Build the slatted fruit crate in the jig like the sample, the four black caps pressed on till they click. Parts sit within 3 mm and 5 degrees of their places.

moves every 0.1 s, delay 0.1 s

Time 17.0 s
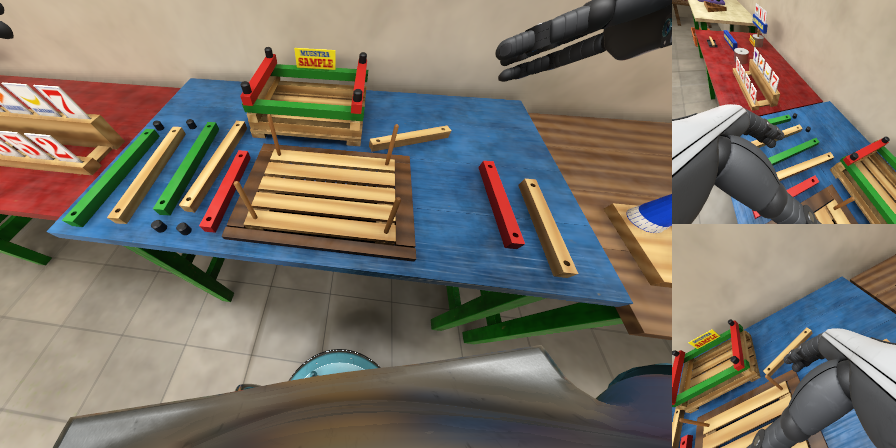C558 R545525317421551535558540571096t515488623i521606624m504606625e626531268 L437510310542563566591474467096t515512623i521394624m504394625e376496245

hold
R500498500 L500498500
R500493499e499496501 L500493499e500500506
R500487498e498491500 L500487498e500497509
R500481498501500500500e498485499 L500481498501500500500e501492508
R500477499e497483501 L500477499e502488506
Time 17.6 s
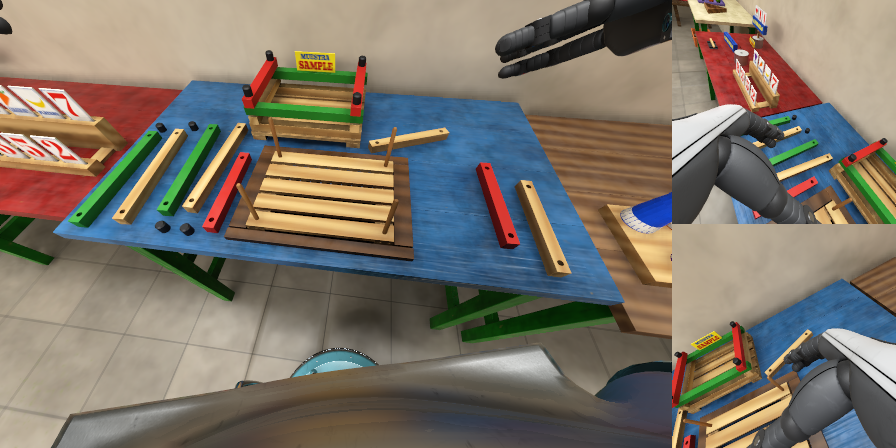C558 R545524319421551535558540572096t515488623i521606624m504606625e625532270 L436510311542563566591474467096t515512623i521394624m504394625e376499250

R500473500e495481504 L501473500e504486506
R500477500e495483503 L500477500e503486504
R500480500e497483499 L500480500e502485501
R500481500e499482497 L500480500e502484500
R500481500e499482497 L500481500e502485500
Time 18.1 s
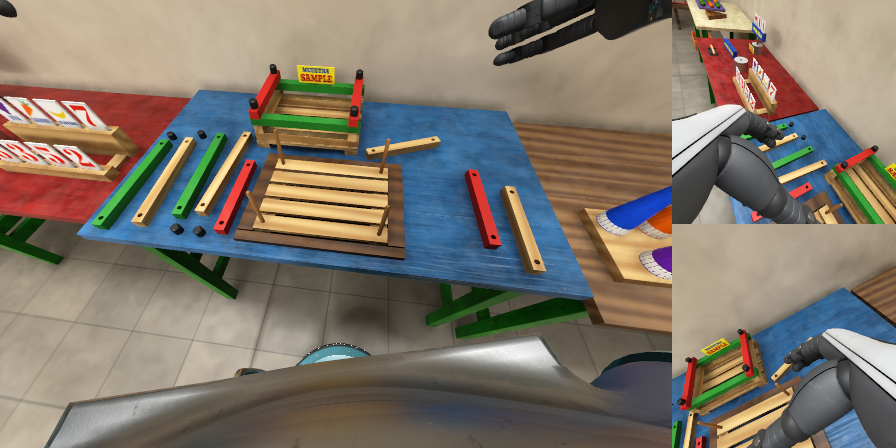C558 R544522324421551535558539572096t515488623i521606624m504606625e623534276 L436508316542563566591474467096t515512623i521394624m504394625e377502257

R500481500e498483499 L500481500e502485500
R500481500e498483499 L500481500e502485500
R500482500e498484499 L500482500e502486500
R500484501e498485498 L500484500e501487500
R500483501e498484497 L500483501e501485500
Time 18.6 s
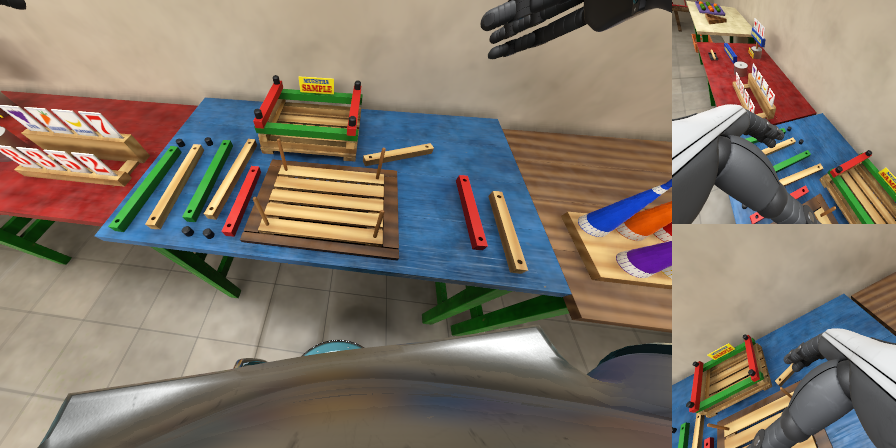C558 R544523328421551535558539572096t515488623i521606624m504606625e621535279 L435508320542562566591474467096t515512623i521394624m504394625e378504261

R500480500e498481497 L500480501e502483500
R500478500e498480498 L500479500e502483500
R500479500e497481500 L500479500e503483501
R500481501e497483500 L500481501e502484501
R500481501e497483499 L500481501e502485501
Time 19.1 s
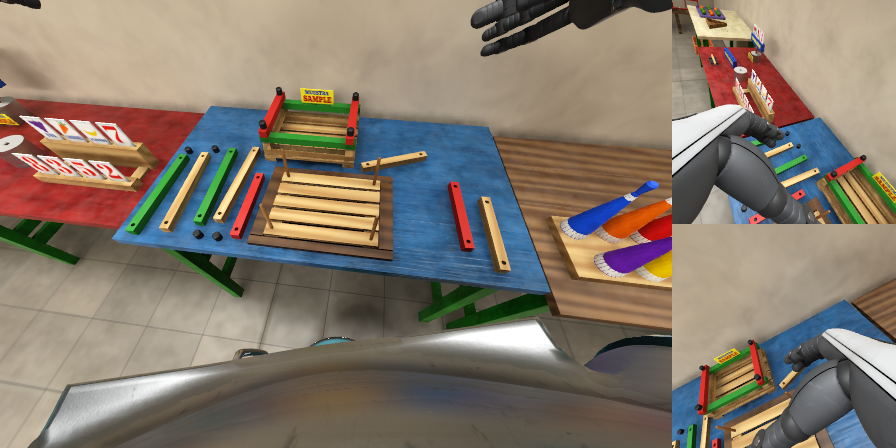C558 R544523332421551535558540572096t515488623i521606624m504606625e619537282 L435509325542563566591474467096t515512623i521394624m504394625e379507265

R500483501e498483498 L500483501499500500500e502486501
R500487501499500500500e499486498 L500487501e501489502
R500494501e499493499 L500494502e500495503
Le501500503
hold
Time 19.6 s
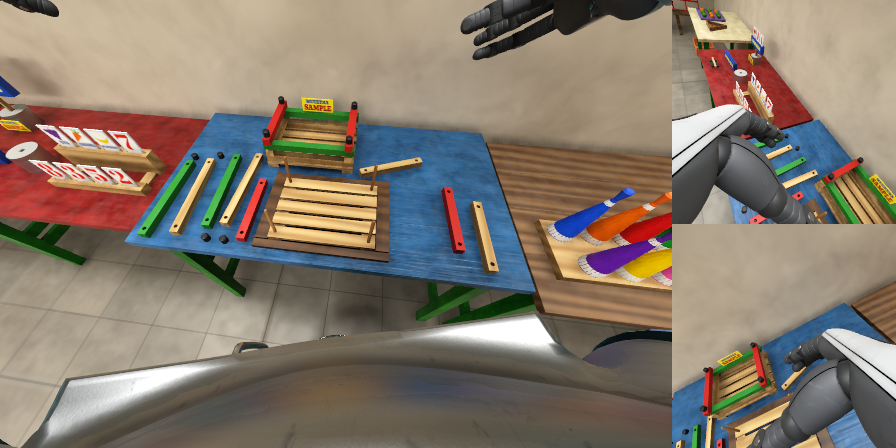C558 R543526335421551535558540571096t515488623i521606624m504606625e618539284 L435512328542563565591474467096t515512623i521394624m504394625e379511268

hold
hold
hold
B504501502
B517503506
R499500502 B532506511
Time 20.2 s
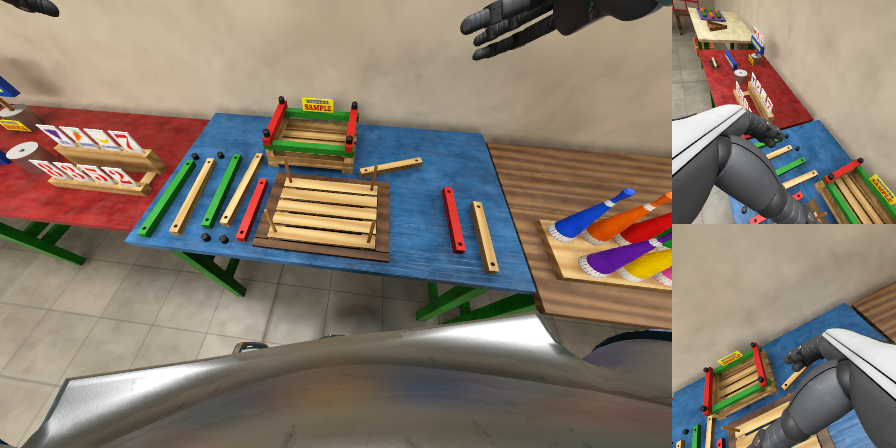C558 R543525335421551535558540571096t515488623i521606624m504606625e617539287 L435511327542563566591474467096t515512623i521394624m504394625e378511270

B541508514
B541508514
B532506511
B515503506
hold
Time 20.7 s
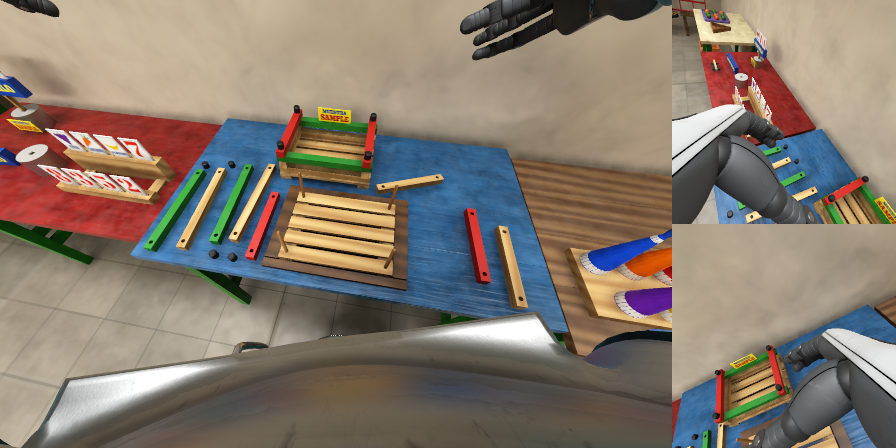C558 R543526335421551535558540571096t515488623i521606624m504606625e618539283 L435512327542563565591474467096t515512623i521394624m504394625e379511267

hold
hold
L499501502
hold
hold
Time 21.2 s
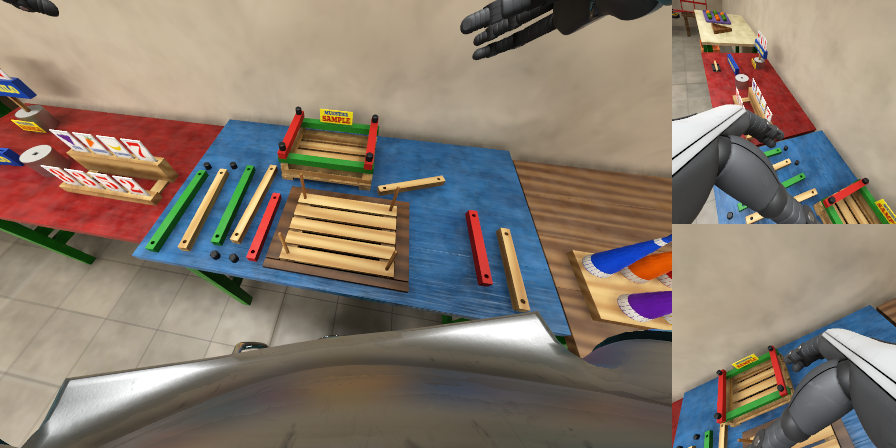C558 R543526335421551535558540571096t515488623i521606624m504606625e618539284 L435511327542563565591474467096t515512623i521394624m504394625e379511268

hold
hold
hold
R500492500500497499500t500504501i500496501m500496500 L494510504t500496501i500504501m500504500e494502492
R501482500500493498500t500510501i500490501m500490500 L488520508t500490501i500510501m500510500e488509487
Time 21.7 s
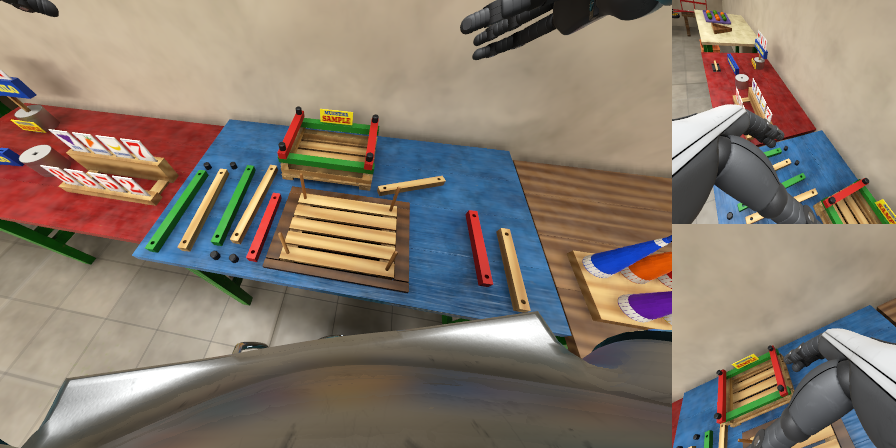C558 R543525335421551534557540571096t515488623i521605624m504606625e618539284 L434512328542563565591474467096t515512623i521395624m504394625e378511267

R504471501500488497500t500510501i500488501m500488500 L483532512t500490501i500512501m500512500e485517485
R508465501500485497500t500512500i500488500m500488500 L480542515t500488500i500512500m500512500
R517465498500483497500t500512500i500489500m500488500 L479547515t500488500i500511500m500512500
R527471495501482496500t500512500i500489500m500488500e506485492 L479547515t500488500i500511500m500512500
R535488492501482495500t500513500i500489500m500488500e516493479 L480547514t500487500i500511500m500512500
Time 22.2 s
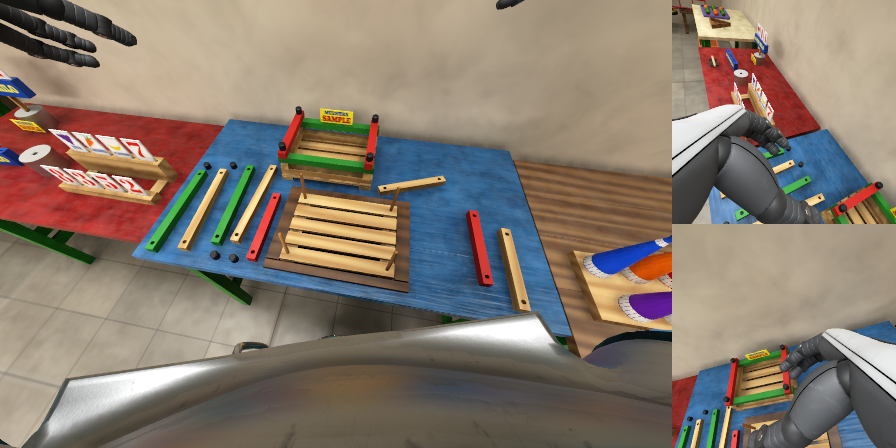C558 R549509334418556514539538584067t515506624i521587626m504588625e617532286 L425532335542563565591474467067t515494624i521413626m504412625e370523259

R538504491501482496500t500512500i500489500m500489500e519502473 L481548514t500488500i500511500m500511500
R537517491501482496500t500509499i500495499m500497499e518509472 L481549515t500491499i500505499m500503499
R534524492501482495500t500499500i500499500m500499500e517510471 L480549515t500501500i500501500m500501500
R531529492501481494500t500501500i500499500m500497500e515506471 L481549514500501502500t500499500i500501500m500502500
R529530492501481494500t501510499i500491499m500495500 L482548514499502504500t500490499i500509499m500505500
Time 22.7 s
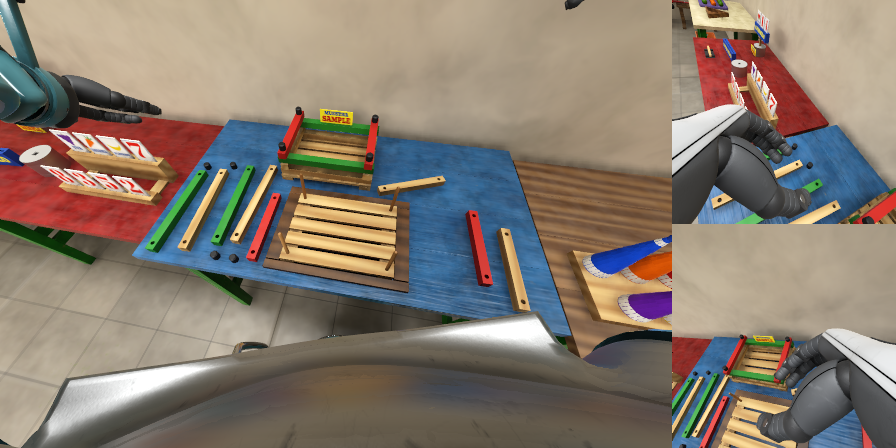C558 R568515328423562487512534593045t515517624i521577625m504578625e626535271 L414558343542563565591474467045t515483624i521423625m504422625e367534252

R528532493501482494500t500501500i500498500m500499500 L482548515498504509500t500499500i500502500m500501500
R526533493502482493500t500507499i500495499m500497499 L483548515496506513500t500494499i500504499m500503499
R524534493502482493500t499496500i500504500m500500501 L484549515495506514500t500504500i500497500m500500501
R523534492502483493500m500500501 L484549515494505512500m500500501e507510514
R522535492503483492500t500496501i500503501 L485549514493502511500i500497501
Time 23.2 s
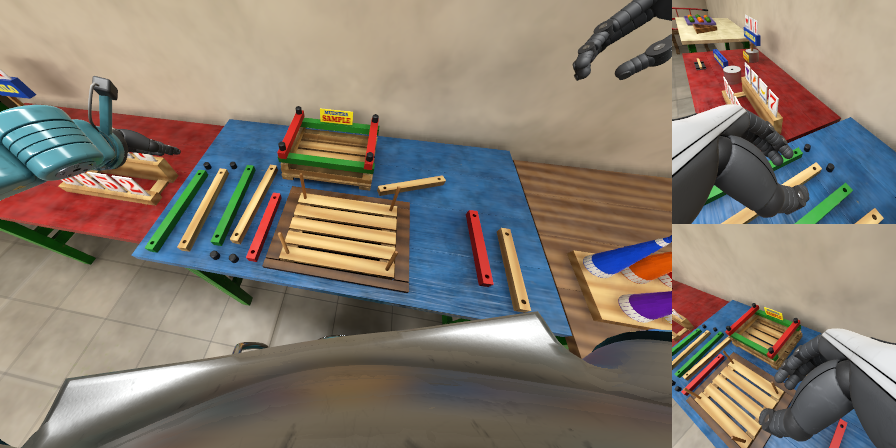C558 R582533323438571466484532593036t515522624i521572625m504574625e631533258 L405585351534575557591489460037t515478624i521428625m504426625e368541256

R522535492504483492500 L486548513493500509500
R520536493504483492500m500500499 L487550513493497507500
R519535493505483492500 L487550514493493506500
R518535493506483491500 L487550513493490505500
R518536492506484491500 L489550512493488504500
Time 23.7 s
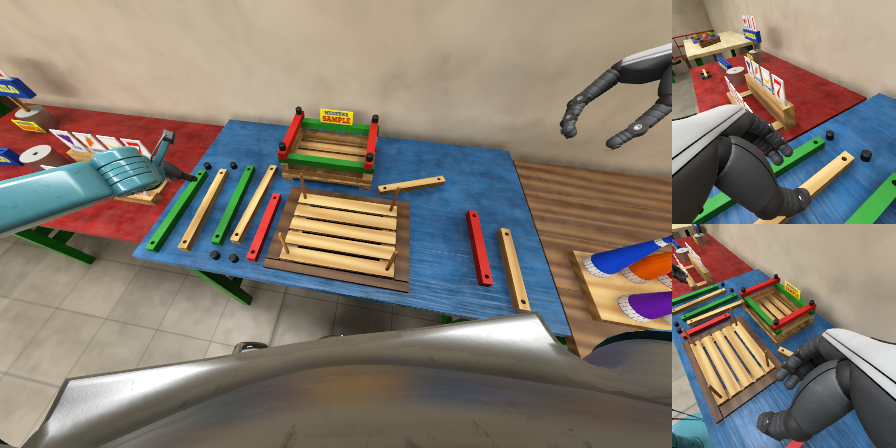C558 R594552318462581456460529587041t515519625i521574626m504574625e632527251 L397612358520586547594497465040t515481624i521425626m504425626e377551268

R517536491506484492500 L491547510494487503500
R517536492507484492500 L493542508495487503500
R516535492509485492500 L496531505497490502500
R515535492509485492500 L498520503498493501500
R514535491510485492500 L499510501
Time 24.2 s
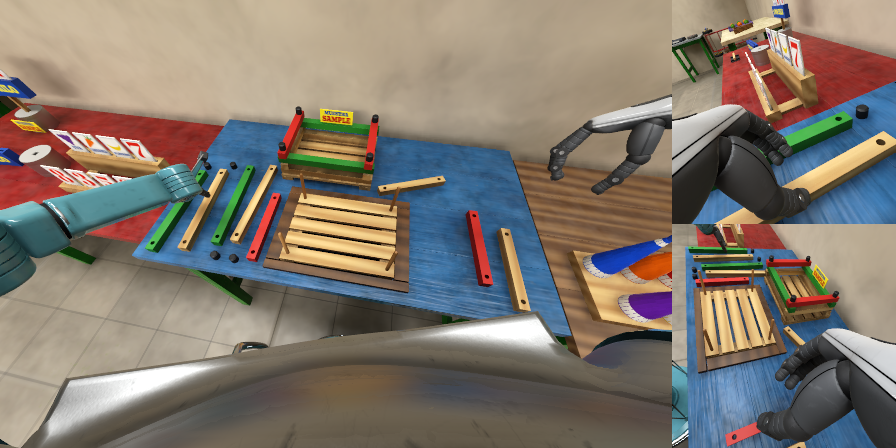C558 R604572314488591460441526576041t515519625i521574626m504575625e632521245 L393634362507590542599499485040t515481624i521425626m504425626e389561278

R514536492510485493500
R513535492511486494500
R513535492512486494500
R512535492512486494500
R511535492512486495500
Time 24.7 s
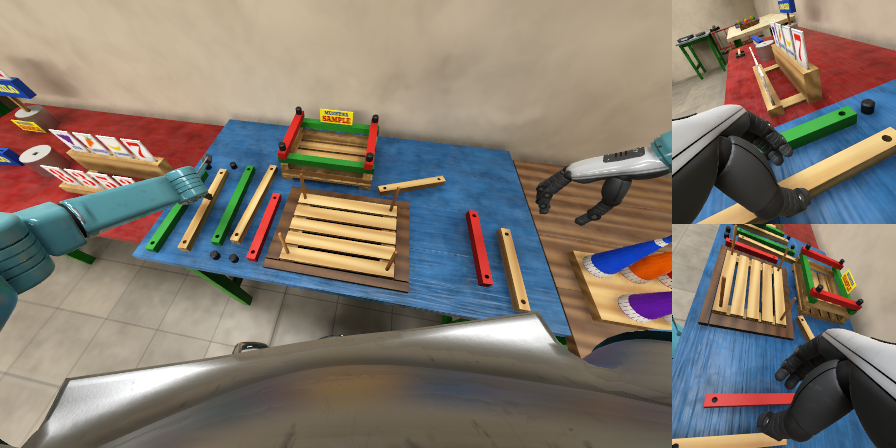C558 R612592311508597478425520563041t515519625i521574626m504575625e631518241 L392636362506591542599500487040t515481624i521425626m504425626e390561278

R511535492513487496500
R511536492513487497500
R510536492513486497500
R509536493514486498500
R509536494514487499500
